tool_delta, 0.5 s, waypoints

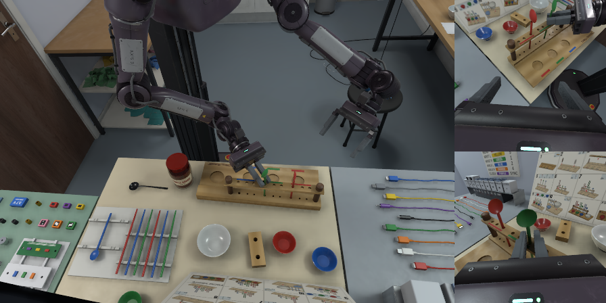R 53 718 465, 50 27 -82, -86 0 -52, 13. L 292 674 567, -58 71 -41, -58 0 81, 110. Base. Camera 831, -7 77 63, 100 9 0

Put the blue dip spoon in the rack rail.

R509526463488492496531 L500500500
